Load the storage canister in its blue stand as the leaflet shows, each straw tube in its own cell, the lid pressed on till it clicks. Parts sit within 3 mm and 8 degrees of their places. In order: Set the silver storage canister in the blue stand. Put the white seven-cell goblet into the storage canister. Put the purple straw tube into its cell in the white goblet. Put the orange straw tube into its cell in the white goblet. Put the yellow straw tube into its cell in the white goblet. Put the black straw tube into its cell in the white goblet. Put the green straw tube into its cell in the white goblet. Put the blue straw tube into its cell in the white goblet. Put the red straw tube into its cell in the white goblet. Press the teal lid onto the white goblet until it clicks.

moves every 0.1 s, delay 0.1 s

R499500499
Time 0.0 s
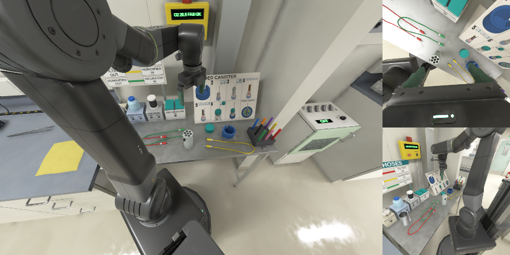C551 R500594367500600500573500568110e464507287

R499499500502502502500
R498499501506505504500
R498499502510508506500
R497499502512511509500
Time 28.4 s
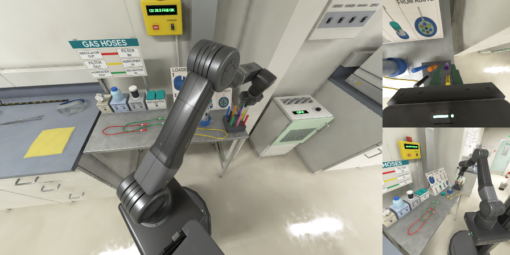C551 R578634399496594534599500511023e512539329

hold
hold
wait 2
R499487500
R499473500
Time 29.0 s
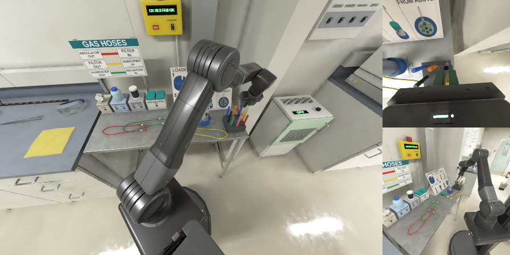C551 R578634399496594534599500511010e512539329

R499459499
R498452499
R497447500
R493448500
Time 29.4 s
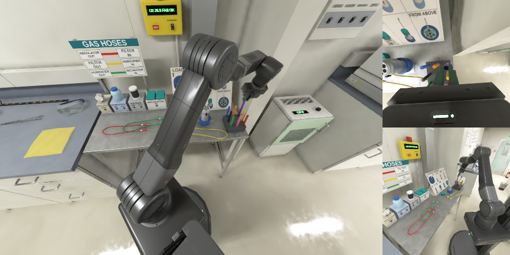C551 R578619399496594534599500511010e509534325

R481453500
R469461500
R457476500
R450490499
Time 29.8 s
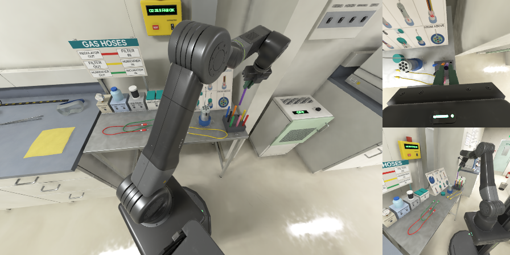C551 R571599399496594534599500511010e501527321

R446497499
R445499499
R446500500
R447500500
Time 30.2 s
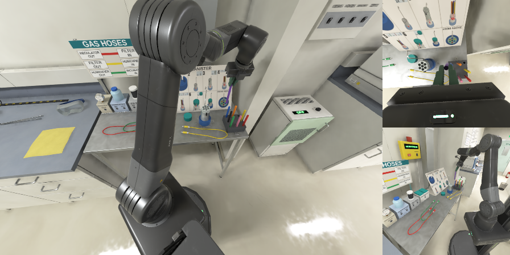C551 R549596399497594534599500511010e488519314

R448501499
R451503498
R463508499
R476512499
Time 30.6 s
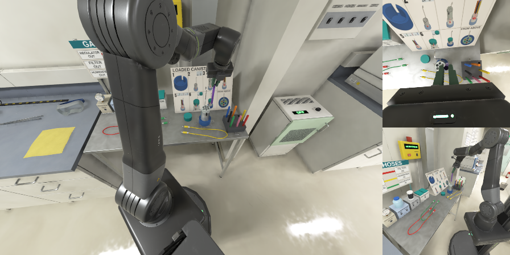C551 R527597399497594534599500511010e477513307

R489509500
R496503499
R499500499
hold
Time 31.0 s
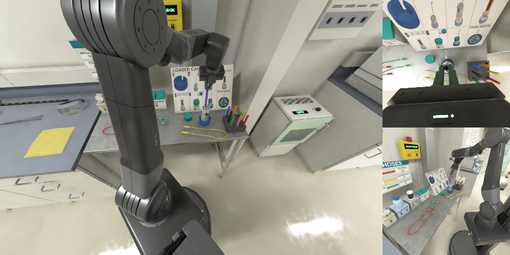C551 R521601399496594533599500511010e475513306

hold
hold
R499501499
R499503499
R498504499
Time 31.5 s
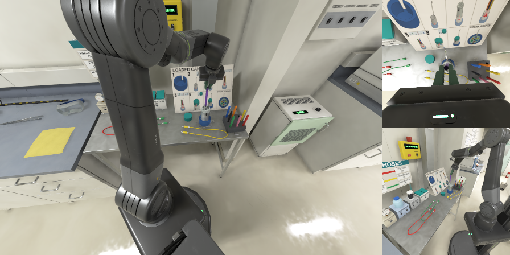C551 R521601399496594533599500511010e475513307

R499505499
R499504499
hold
hold
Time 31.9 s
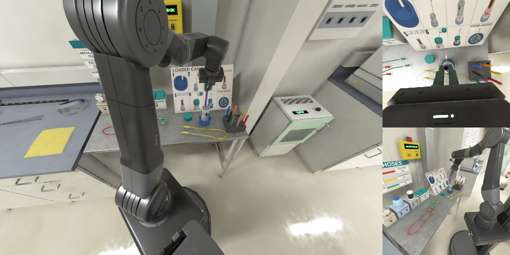C551 R521603399496594533599500511010e475513307

hold
R499512499
R500527499
R500540499
R500544499
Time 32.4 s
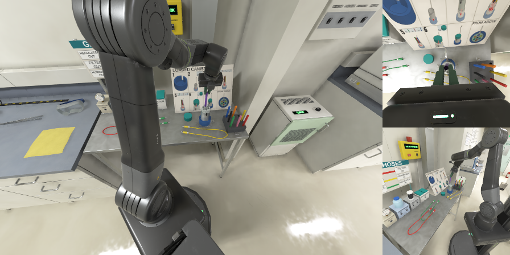C551 R521611399496594533599500511010e476514309

R499542499
R499535499
R499524499
R500514499501500500510
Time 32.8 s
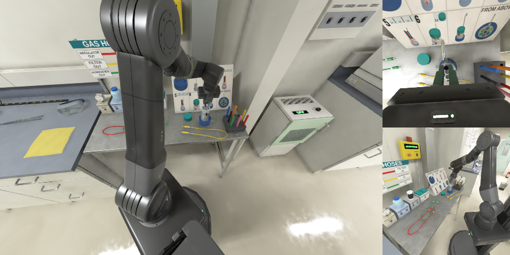C551 R521628398496594533599500511010e479518317

R500507499501500500508
hold
hold
hold
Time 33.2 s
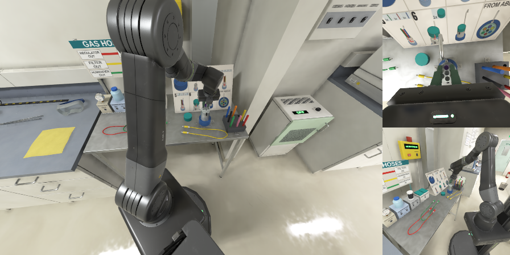C551 R521631399496594534599500511018e480519319

R499499499
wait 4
R502489499
R507480499
R521481499
R534490499500500500503
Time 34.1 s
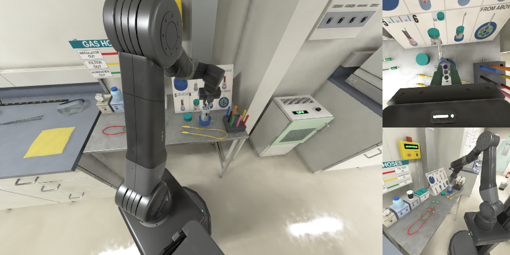C551 R522627398496594534599500511018e480518317

R544499499
R548503498500500500504
R550505498
R550505498
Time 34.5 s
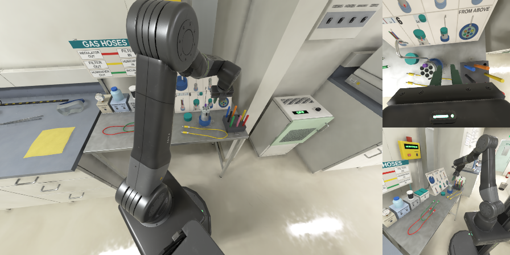C551 R540625398496594534599501511022e488521319

R548506498
R544505499500500499500
R535505499
R526505499
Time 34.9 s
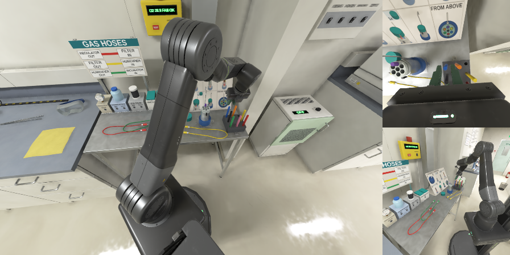C551 R561628398496594534599500511022e500529324

R514503499
R504502500
R499500500
hold
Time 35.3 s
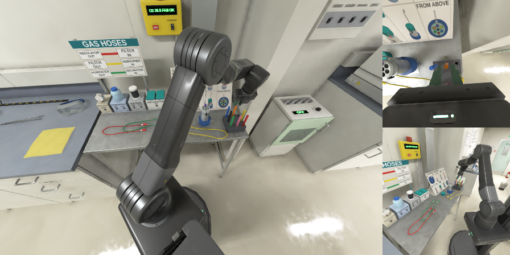C551 R568630398496594534599500511022e505532325

hold
R499506499
R499511500
R499511500
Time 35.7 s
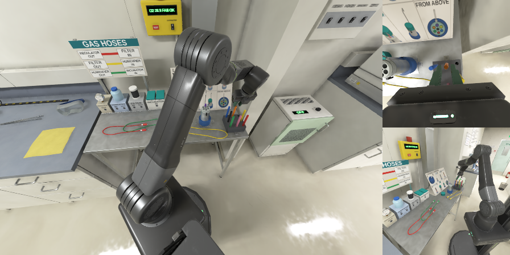C551 R568631398496594534599500511022e505532326

R498507500
hold
hold
R500499499500500500478
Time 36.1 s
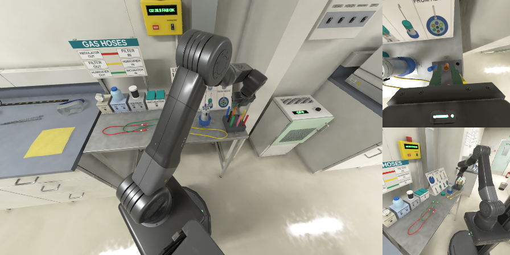C551 R568634398496594534599500511022e506533327

hold
hold
hold
hold
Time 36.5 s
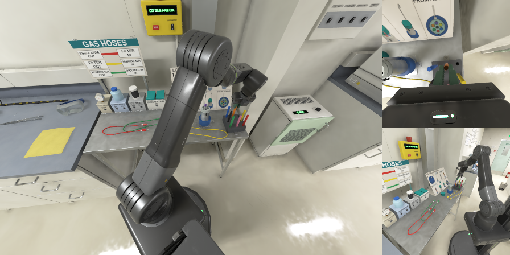C551 R568634398496594534599500511010e506533327

hold
R499488500
R499475500
R498461499
R498454499
R498449500
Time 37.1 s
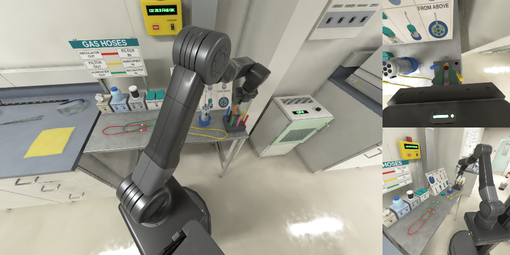C551 R568625398496594534599500511010e504530324

R495449500
R486452500
R476457499
R463470498
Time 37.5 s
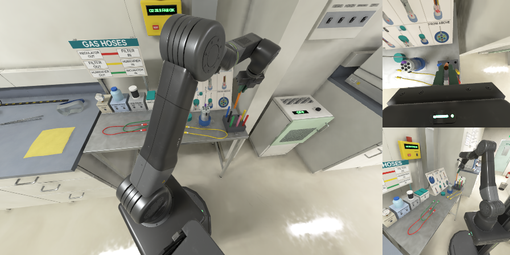C551 R565604398496594534599500511010e498525319

R454484498
R449493498
R448495498
R448496498
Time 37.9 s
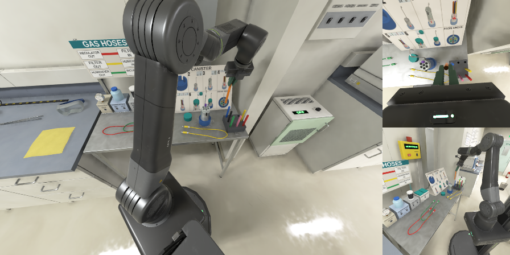C551 R548595397497594534599500511010e487517312

R448496498
R451502498
R456508497
R470515498
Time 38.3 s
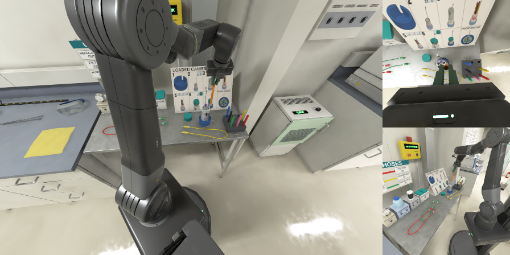C551 R526594397497594534599500511010e476512304

R485518499
R495513500
R498505499
hold
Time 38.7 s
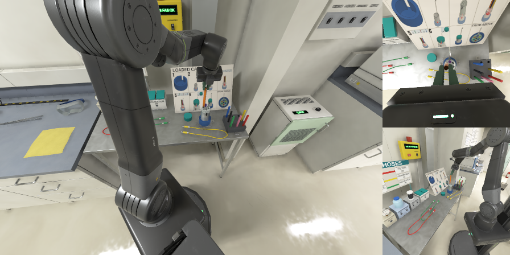C551 R518601396496594534599500511010e473512304

hold
hold
hold
R499502499
R499504499
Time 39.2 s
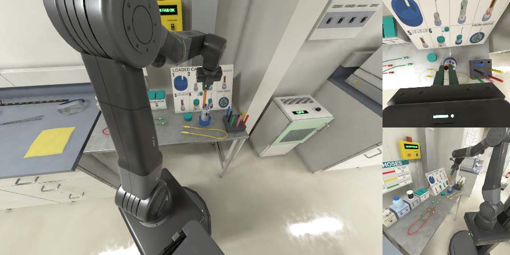C551 R518601396496594534599500511010e473512303

R500505499
R500504499
R499502499
hold
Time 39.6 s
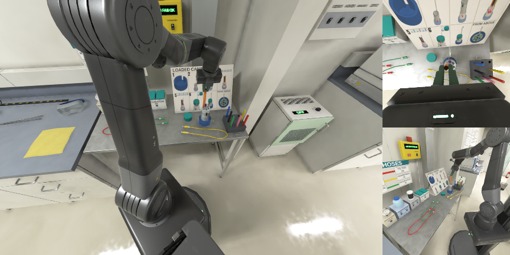C551 R518603396496594534599500511010e473512304

hold
hold
R499512500
R499526500
R500538500
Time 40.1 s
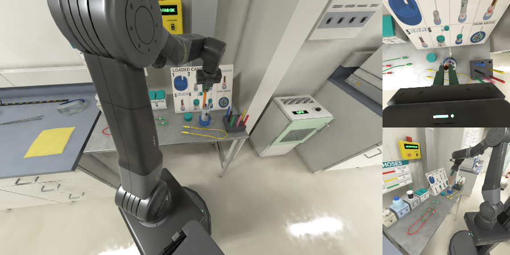C551 R518605396496594534599500511010e474512305

R500543499
R499539499
R499532499
R499522499
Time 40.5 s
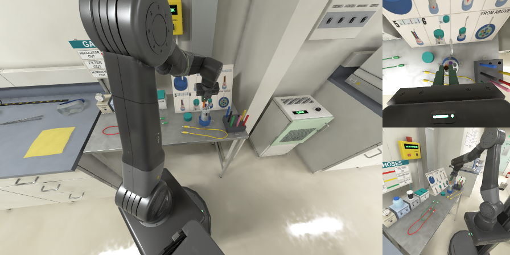C551 R518622396496594534599500511010e476515312

R499514499500500500510
R499507498500500500508
hold
hold
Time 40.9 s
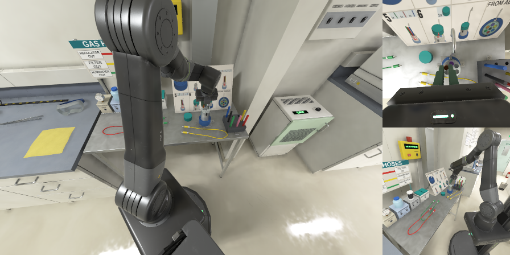C551 R518629396496594534599500511010e478517316

hold
hold
hold
hold
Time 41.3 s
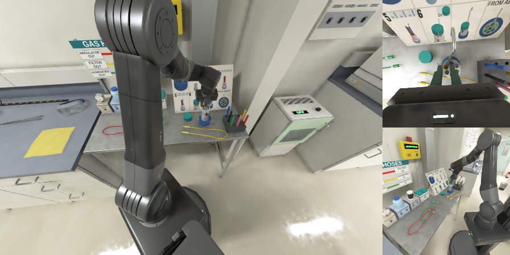C551 R518629396496594534599500511018e478517316

R507494499
R516489498500500500503
R531492495
R542498493
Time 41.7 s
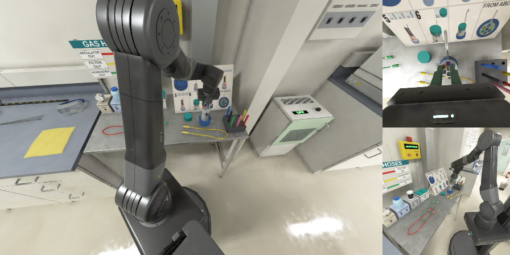C551 R521627396496594534599500511018e479517315

R548501493
R549502493
R549502493
R549501493
